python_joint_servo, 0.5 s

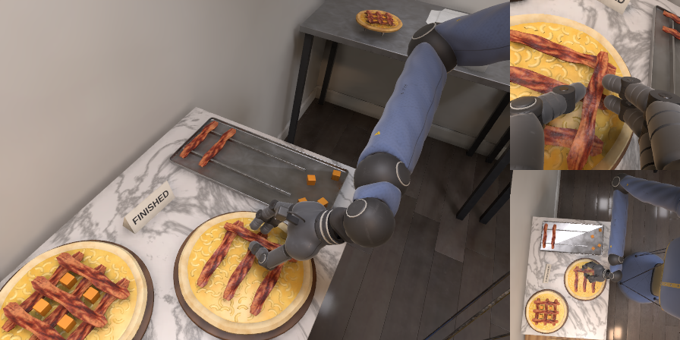R joints 49 27 -100 121 -2 -92 168, 578 59 59, 69 3 -73, 30 -92 24, 22, tips 0 -24 177, 15 18 177, -15 23 179. Torso joints 916. Base. Camera 381 441 702, 35 -60 -72, -82 -56 6
arm.servo_j([0.849, 0.478, -1.752, 2.120, -0.033, -1.605, 2.938])
arm.gripper.move(0.022)
arm.move_thumb(0.000, -0.024, 0.177)
arm.move_index(0.015, 0.018, 0.177)
arm.move_middle(-0.015, 0.023, 0.179)
torso.move(0.916)
base.move(0.000, 0.000, 0.000)

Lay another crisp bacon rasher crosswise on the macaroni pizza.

arm.servo_j([0.801, 0.625, -1.610, 2.184, -0.002, -1.380, 2.624])
arm.gripper.move(0.026)
arm.move_thumb(0.000, -0.025, 0.177)
arm.move_index(0.015, 0.023, 0.179)
arm.move_middle(-0.015, 0.024, 0.178)
